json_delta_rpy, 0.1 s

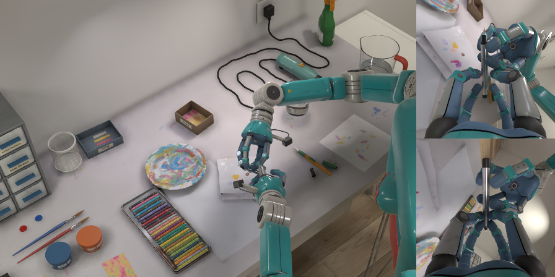R 478 -173 134, 16 92 -36, 38 28 88, 10, tips 0 -11 123, 13 0 122, 0 13 122, -11 0 122. L 432 -161 115, 16 -91 -38, 38 -30 87, 26, tips 0 20 123, 19 0 123, 0 -19 123, -19 0 123. Camera 362 917 1403, 14 -68 -72, -99 -14 -6

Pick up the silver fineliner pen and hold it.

{"right": {"grip": 0.00, "thumb": {"thumb_x": 0.0, "thumb_y": -0.1, "thumb_z": -0.9}}, "left": {"grip": 0.12, "thumb": {"thumb_x": 0.0, "thumb_y": -1.3, "thumb_z": 0.0}}}
